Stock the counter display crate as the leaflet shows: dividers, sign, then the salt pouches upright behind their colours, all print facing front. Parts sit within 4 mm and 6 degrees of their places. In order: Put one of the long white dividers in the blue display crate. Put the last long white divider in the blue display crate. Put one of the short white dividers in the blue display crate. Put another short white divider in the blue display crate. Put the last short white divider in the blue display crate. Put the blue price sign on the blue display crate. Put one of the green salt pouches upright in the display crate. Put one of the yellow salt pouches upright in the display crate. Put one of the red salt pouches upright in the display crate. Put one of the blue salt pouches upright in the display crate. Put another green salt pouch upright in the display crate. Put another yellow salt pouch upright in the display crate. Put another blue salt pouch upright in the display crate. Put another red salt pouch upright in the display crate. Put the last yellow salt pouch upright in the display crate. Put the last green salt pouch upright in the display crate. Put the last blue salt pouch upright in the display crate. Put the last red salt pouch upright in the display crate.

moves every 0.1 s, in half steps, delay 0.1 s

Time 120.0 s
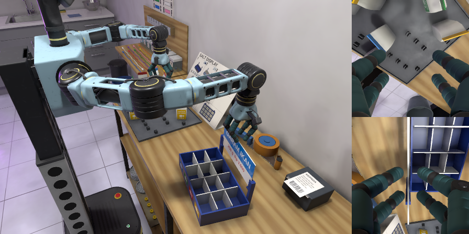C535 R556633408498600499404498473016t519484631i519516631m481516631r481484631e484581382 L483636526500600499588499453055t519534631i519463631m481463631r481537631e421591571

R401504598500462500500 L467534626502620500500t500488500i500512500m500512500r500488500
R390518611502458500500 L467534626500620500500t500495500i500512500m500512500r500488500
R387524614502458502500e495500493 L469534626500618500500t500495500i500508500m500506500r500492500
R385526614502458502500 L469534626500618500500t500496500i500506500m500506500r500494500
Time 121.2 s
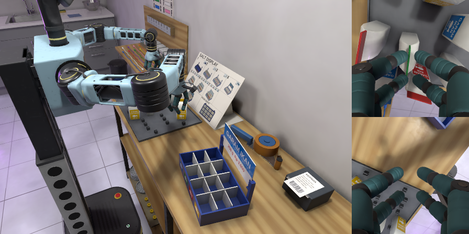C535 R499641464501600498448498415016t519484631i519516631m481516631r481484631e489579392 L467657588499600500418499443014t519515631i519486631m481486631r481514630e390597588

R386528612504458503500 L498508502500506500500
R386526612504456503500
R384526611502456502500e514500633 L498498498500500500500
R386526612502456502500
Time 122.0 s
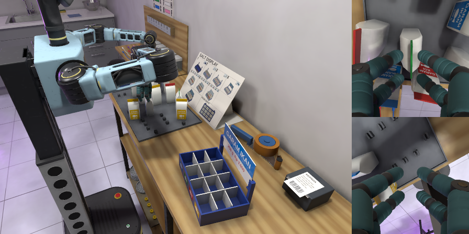C535 R460650503501600498497498400016t519484631i519516631m481516631r481484631e489581438 L466659589499600500416499446017t519517631i519483631m481483631r481517631e390598588

R409538586504468503500
R435540558504476501500
R463536533
R483522513504494501500
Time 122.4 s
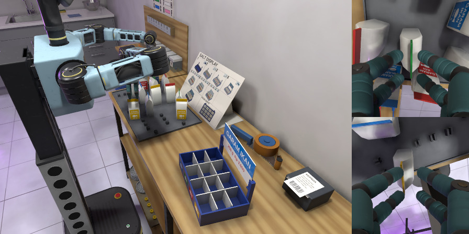C535 R446657517501600499515498401016t519484631i519516631m481516631r481484631e483585453 L466659589499600500416499446017t519517631i519483631m481483631r481517631e390598588

R493510503
hold
hold
hold
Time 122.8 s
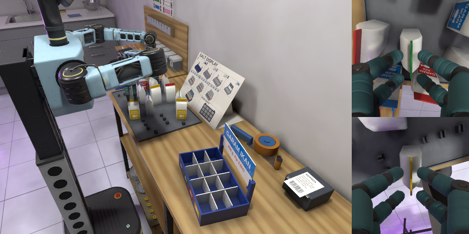C535 R445659518500600500516500401016t519484631i519516631m481516631r481484631e482586453 L467659589499600500416499446017t519517631i519483631m481483631r481517631e390598588

hold
R499500496
R502500492 L501498494
hold
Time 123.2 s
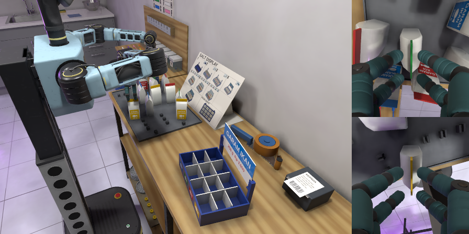C535 R444659518500600500516500401016t519484631i519516631m481516631r481484631e482586453 L466659589499600500416499446017t519517631i519483631m481483631r481517631e390598588

R501500494 L501498494
L499498496
hold
hold
R500508498 L497508495
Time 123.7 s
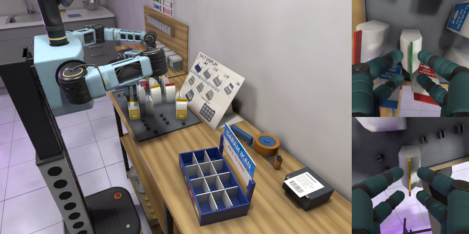C535 R445659517500600500516500401016t519484631i519516631m481516631r481484631e483586453 L467659589499600500416499446017t519517631i519483631m481483631r481517631e390598588

R504518501 L497518495500500498500
R504526501 L497526495
R502526498 L498526498
R498518498 L498518498
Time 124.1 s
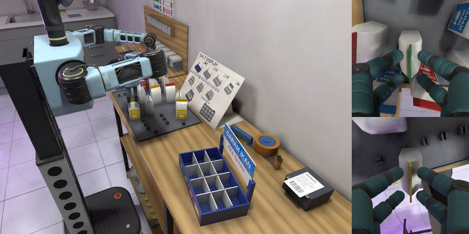C535 R445663518500600500516500401016t519484631i519516631m481516631r481484631e482588453 L466663589500600500416500446017t519517631i519483631m481483631r481517631e390599587

hold
hold
hold
Rt500504500i500496500m500496500r500504500 Lt500496500i500505500m500505500r500495500
hold
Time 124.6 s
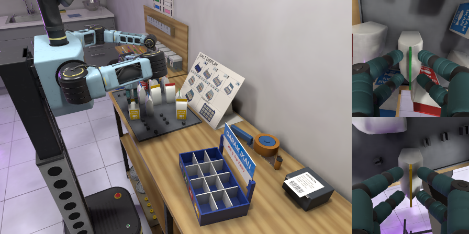C535 R445664518500600500516500401016t519484631i519516631m481516631r481484631e482589454 L466664589500600500416500446017t519517631i519483631m481483631r481517631e390599587

Ri500496500m500496500r500504500 Lt500496500i500505500m500505500r500495500
Rt500504500i500495500m500495500r500504500 Lt500496500i500505500m500505500r500495500
Rt500504500r500504500 Lt500496500i500505500m500505500r500495500
Ri500495500m500495500r500504500 Lt500496500i500505500m500505500r500495500
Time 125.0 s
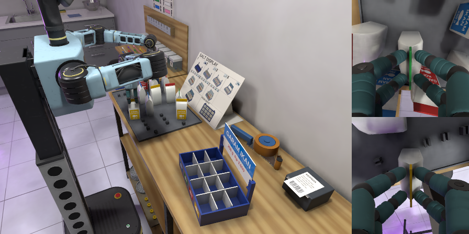C535 R445664518500600500516500401008t519488631i519512631m481512631r481488631e482589454 L466664589500600500416500446008t519512631i519488631m481489631r481512631e390599587

Rt500504500i500495500m500495500r500504500 Lt500495500i500505500m500505500r500495500
Rt500504500i500495500m500495500r500505500 Lt500495500i500505500m500501500r500497500
Rt500499500i500499500m500499500r500501500 Lt500499500i500502499m500502499r500498499
Rt500508496i500486493m500485493r500514493 Lt500491496i500516492m500516492r500484492
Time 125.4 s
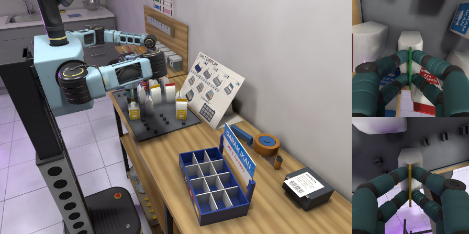C535 R445664518500600500516500401000t519492631i519508632m481508632r481492631e482589454 L466664589500600500416500446000t519508632i519492632m481491632r481508632e390599587

R498498500t500517490i500472482m500472482r500527483 L500498500t500483489i500529481m500530481r500471482
R498492500t500524485i500465473m500464473r500535474 L500492500t500476484i500536472m500537472r500464472
R496482497m500466474 L498480498t500477485i500535473m500535473r500465473
R497460495i500467475 L499458496t500478486
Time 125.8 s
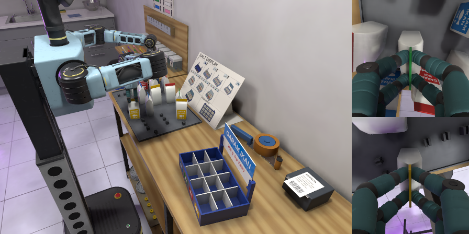C535 R445663518500600500516500401000t519493630i519506630m481506631r481493630e482588454 L467663589500600500416500446000t519506630i519494631m481494631r481506631e390599587

R497438495t500521487 L497434495i500534474r500466474
R497416495 L499414496
R498410498 L497410495
R498424498 L499422496
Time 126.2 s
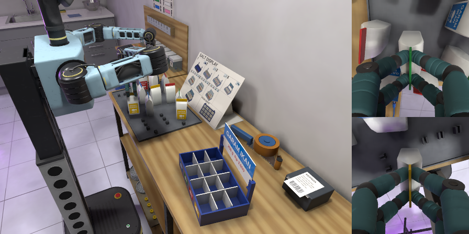C535 R445653518500600500516500401000t519493629i519506630m481506631r481493630e483584453 L466652589501600500416501446000t519506630i519494631m481494631r481506631e389596588

R498446498 L498444498
L498470498
R498486498
hold
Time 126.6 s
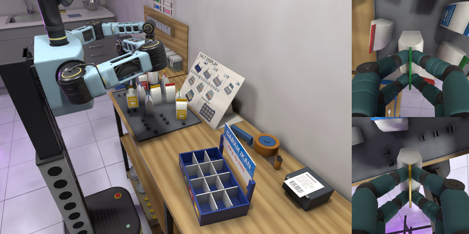C535 R445644518500600500516500401000t519493629i519506630m481506631r481493630e483580452 L466644589500600500416500446000t519506630i519494631m481494631r481506631e389593588

L499496496
R499498496
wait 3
R499498496
hold
hold
R506496489500506500500 L499482496
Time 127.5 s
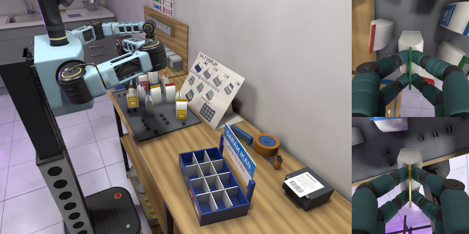C535 R445644518500600500516500401000t519493629i519506630m481506631r481493630e483580451 L466644589500600500416500446000t519506630i519494631m481494631r481506631e390593588

R516494481500512500500 L499462496
R531488467502524500500 L499434494500498500500
R546484454502534500500 L500418488500494500500e515466495
R556480446502542500500e528484432 L505426476500484502500
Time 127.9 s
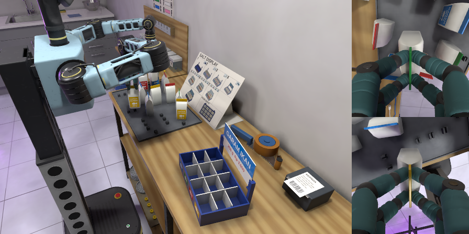C535 R449643515500600500507500400000t519493629i519506630m481506631r481493630e484579448 L467637589500600500416500446000t519506630i519494631m481494631r481506631e390592588

R561480441500544500500e524482429 L509446465500472502500
R563480441500546500500 L513470456500462502500
R563478441500546498500 L514484450500456500500
R563478441502546498500 L515490448500454500500
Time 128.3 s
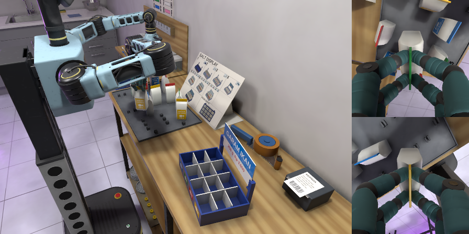C535 R461639504500600502477502403000t519493629i519506630m481506631r481493630e490576433 L469628582500600500429499430000t519506630i519494631m481494631r481506631e394587587

R561478441502546498500 L513492445500454500500
R561480441500546500500 L513492445500454502500
R561480441500548500500 L513494445500454502500
R561480441500546500500 L515494448498454500500
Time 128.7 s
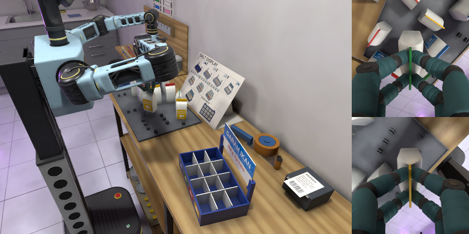C535 R471637496501600503454503411000t519493629i519506630m481506631r481493630e492575422 L471627574499600499449499414000t519506630i519494631m481494631r481506631e397587586

R563478441500546498500 L515494446498454500500
R561478441500546498500 L515492448498454500500
R561480441500546498500 L513492445498454500500
R561480441500546498500 L513492447498454500500
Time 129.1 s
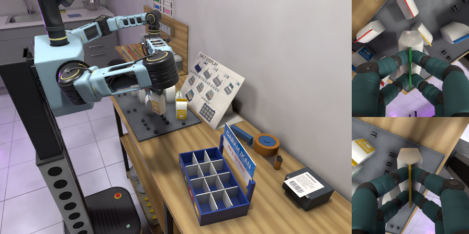C535 R483633486502600503431504428000t519493629i519506630m481506631r481493630e492574409 L475627565499600498475498403000t519506630i519494631m481494631r481506631e401587584

R563480441500546498500 L513494445498454500500
R563478441500546498500e486494448 L513494447500454500500
R560480443500546498500 L515494448500454500500
R558480444500546498500 L513492447498454500500t500479487
